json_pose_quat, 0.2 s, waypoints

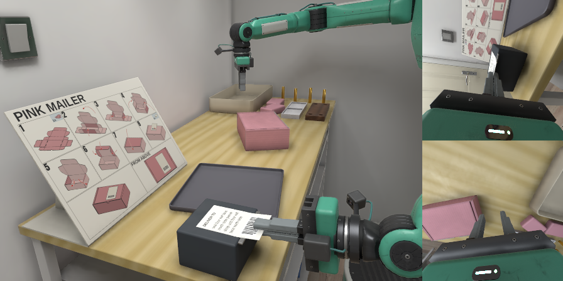R 718 -186 163, -1 -1 -100, 26 -97 0, 36. L 575 631 79, 97 -21 -12, -12 2 -99, 0. Base. Camera 545 1101 407, 22 -91 -34, -97 -22 -4
{"right": {"position": [0.718, -0.186, 0.163], "rotation": [0.003, 0.991, 0.130, -0.003], "gripper": 0.036}, "left": {"position": [0.575, 0.631, 0.079], "rotation": [0.414, -0.471, 0.583, -0.517], "gripper": 0.000}, "base": [0.000, 0.000, 0.000]}

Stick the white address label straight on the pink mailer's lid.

{"right": {"position": [0.717, -0.186, 0.163], "rotation": [0.002, 0.992, 0.129, -0.002]}, "left": {"position": [0.574, 0.630, 0.127], "rotation": [0.410, -0.475, 0.584, -0.514], "gripper": 0.001}, "base": [0.000, -0.001, 0.000]}
